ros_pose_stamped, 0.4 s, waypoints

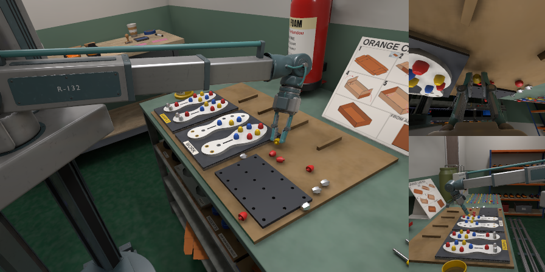R 567 486 46, -8 -47 -88, 99 -13 -2, 17. Base. Camera 740 -208 525, -46 70 -54, 87 47 -12
pose: {position: {x: 0.5672, y: 0.4860, z: 0.0463}, orientation: {x: 0.729, y: 0.640, z: -0.189, w: 0.155}}
gripper: {position: 0.0172}
base: {forward: 0.0000, left: 0.0000, turn_left: 0.000}

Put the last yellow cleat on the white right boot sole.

pose: {position: {x: 0.5459, y: 0.5411, z: 0.0716}, orientation: {x: 0.698, y: 0.715, z: -0.025, w: -0.024}}
gripper: {position: 0.0000}
